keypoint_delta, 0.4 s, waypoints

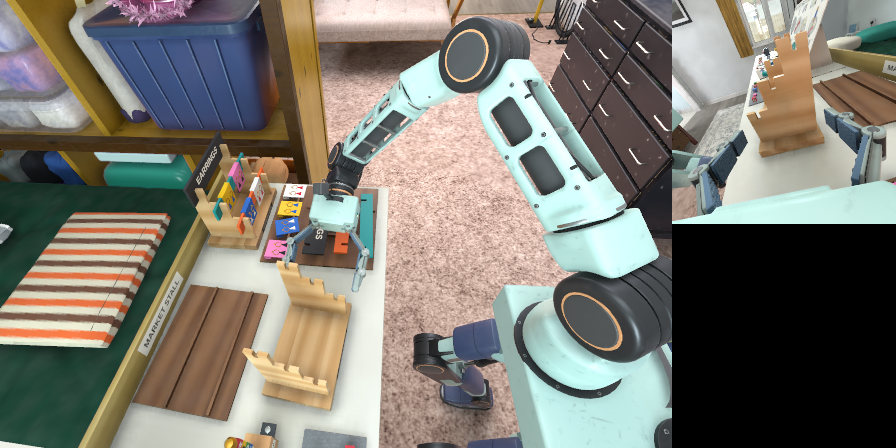R -70 573 323, -21 31 -93, -97 0 22, 126. Base. Camera 642, -5 77 63, 100 7 0

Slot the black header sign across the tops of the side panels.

R503495508498498499498498501 B500500500
